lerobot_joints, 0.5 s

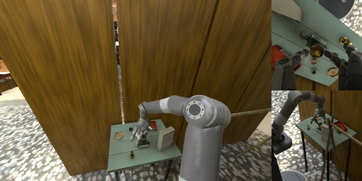R joints 43 30 52 110 -45 64 -115, 556 -1 107, -1 2 -100, -50 86 2, 51, tips 0 -39 176, 30 95 176, 0 35 178, -30 96 176. Torso joints 752. Base. Camera 32 142 776, 90 -14 -42, -15 -99 0
{"j1.pos": 42.7, "j2.pos": 29.7, "j3.pos": 52.1, "j4.pos": 109.7, "j5.pos": -44.6, "j6.pos": 64.1, "j7.pos": -115.4, "grip.pos": 33, "thumb_x.pos": 0.0, "thumb_y.pos": -39.3, "thumb_z.pos": 175.6, "index_x.pos": 30.3, "index_y.pos": 94.6, "index_z.pos": 176.0, "middle_x.pos": 0.0, "middle_y.pos": 34.8, "middle_z.pos": 177.8, "ring_x.pos": -30.3, "ring_y.pos": 95.7, "ring_z.pos": 176.1, "t1.pos": 752.0, "forward.pos": 0.0, "left.pos": 0.0, "turn_left.pos": 0.0}

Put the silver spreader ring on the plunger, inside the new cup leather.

{"j1.pos": 35.1, "j2.pos": 37.8, "j3.pos": 52.1, "j4.pos": 97.3, "j5.pos": -52.2, "j6.pos": 73.2, "j7.pos": -128.7, "grip.pos": 35, "thumb_x.pos": 0.0, "thumb_y.pos": -40.1, "thumb_z.pos": 175.6, "index_x.pos": 30.3, "index_y.pos": 116.8, "index_z.pos": 162.9, "middle_x.pos": 0.0, "middle_y.pos": 37.3, "middle_z.pos": 177.8, "ring_x.pos": -30.3, "ring_y.pos": 117.3, "ring_z.pos": 163.5, "t1.pos": 752.1, "forward.pos": 0.0, "left.pos": 0.0, "turn_left.pos": 0.0}
